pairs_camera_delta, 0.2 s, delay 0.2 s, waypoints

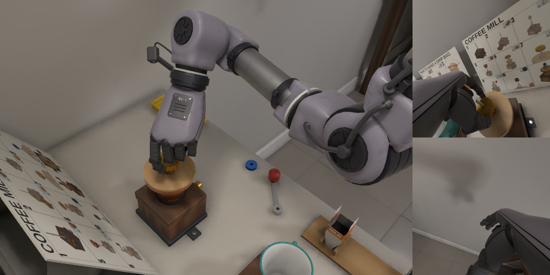R 556 -502 925, -2 71 70, -52 -61 60, 96, tips 15 -12 123, 26 105 124, 5 106 125, -16 106 122, -40 102 103. L -65 38 693, -2 71 70, 33 -66 68, 20, tips 14 -22 124, 23 -70 126, 5 -44 63, -12 -41 57, -28 -39 51. Base. Camera 1455, 2 -71 -70

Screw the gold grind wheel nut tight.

R: position x=+1 y=+0 z=+0 | L: position x=-1 y=+1 z=-1 rotation rx=-0.7 ry=+25.8 rz=+25.5 grip=-15 thumb thumb_x=+1 thumb_y=-13 thumb_z=-2 index index_x=-1 index_y=+14 index_z=-3 middle middle_x=+0 middle_y=-1 middle_z=-1 ring ring_x=+0 ring_y=-1 ring_z=-1 little little_x=+0 little_y=+0 little_z=+0 | base forward=+0 left=+0 turn_left=+0.0
